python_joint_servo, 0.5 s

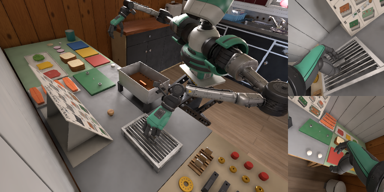R joints 91 89 -65 107 93 -70 3, 486 -399 233, 0 0 -100, 96 27 0, 54, tips 15 12 124, 24 81 126, 6 81 125, -10 40 66, -22 40 59. L joints 112 87 -112 123 51 -67 71, 475 367 84, 0 0 -100, -91 -41 0, 28, tips 15 -25 124, 24 -68 126, 6 -68 125, -10 -41 66, -21 -40 59. Torso joints 229. Base. Camera 670 735 638, -27 -71 -65, -95 30 7
right.servo_j([1.582, 1.556, -1.141, 1.869, 1.624, -1.215, 0.052])
right.gripper.move(0.054)
right.move_thumb(0.015, 0.012, 0.124)
right.move_index(0.024, 0.081, 0.126)
right.move_middle(0.006, 0.081, 0.125)
right.move_ring(-0.010, 0.040, 0.066)
right.move_little(-0.022, 0.040, 0.059)
left.servo_j([1.951, 1.512, -1.959, 2.155, 0.894, -1.164, 1.234])
left.gripper.move(0.028)
left.move_thumb(0.015, -0.025, 0.124)
left.move_index(0.024, -0.068, 0.126)
left.move_middle(0.006, -0.068, 0.125)
left.move_ring(-0.010, -0.041, 0.066)
left.move_little(-0.021, -0.040, 0.059)
torso.move(0.229)
base.move(0.000, 0.000, 0.000)

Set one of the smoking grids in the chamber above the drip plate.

right.move_thumb(0.015, 0.013, 0.124)
right.move_little(-0.021, 0.040, 0.059)
left.servo_j([1.906, 1.505, -1.980, 2.145, 0.843, -1.121, 1.271])
